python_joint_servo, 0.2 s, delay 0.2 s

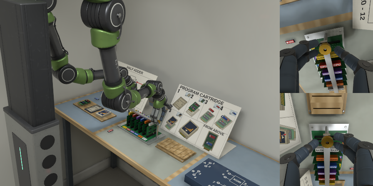R joints -14 9 77 -9 -47 -167, 572 -114 929, -1 0 -100, -100 -7 1, 31, tips 0 -25 146, 12 24 146, -12 24 147. L joints -9 9 77 8 -47 168, 577 131 930, -1 0 -100, 95 -31 -1, 32, tips 0 25 145, 12 -24 147, -12 -24 147. Torso joints 839. Base. Camera -590 -1047 1754, 67 62 -41, 70 -71 5
right.servo_j([-0.240, 0.150, 1.350, -0.150, -0.819, -2.911])
right.gripper.move(0.031)
right.move_thumb(0.000, -0.025, 0.146)
right.move_index(0.012, 0.024, 0.146)
right.move_middle(-0.012, 0.024, 0.147)
left.servo_j([-0.156, 0.155, 1.347, 0.143, -0.821, 2.927])
left.gripper.move(0.032)
left.move_thumb(0.000, 0.025, 0.145)
left.move_index(0.012, -0.024, 0.147)
left.move_middle(-0.012, -0.024, 0.147)
torso.move(0.839)
base.move(0.000, 0.000, 0.000)

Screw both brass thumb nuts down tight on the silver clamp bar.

right.servo_j([-0.243, 0.149, 1.353, -0.162, -0.823, -2.891])
right.gripper.move(0.016)
right.move_thumb(0.000, -0.018, 0.146)
right.move_index(0.012, 0.014, 0.147)
right.move_middle(-0.012, 0.015, 0.147)
left.servo_j([-0.156, 0.156, 1.343, 0.153, -0.821, 2.910])
left.gripper.move(0.015)
left.move_thumb(0.000, 0.019, 0.145)
left.move_index(0.012, -0.017, 0.147)
left.move_middle(-0.012, -0.017, 0.147)
